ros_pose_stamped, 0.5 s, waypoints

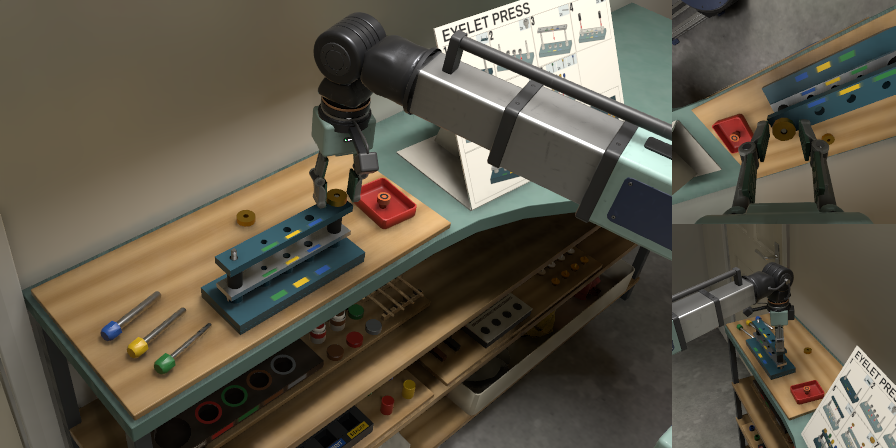R 673 172 133, 1 0 -100, 38 93 0, 38. Camera 59 795 842, 53 -54 -66, -67 -74 7
pose: {position: {x: 0.6734, y: 0.1723, z: 0.1334}, orientation: {x: 0.192, y: 0.981, z: 0.000, w: 0.003}}
gripper: {position: 0.0381}

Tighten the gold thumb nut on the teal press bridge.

pose: {position: {x: 0.6735, y: 0.1727, z: 0.1329}, orientation: {x: 0.151, y: 0.989, z: 0.001, w: 0.003}}
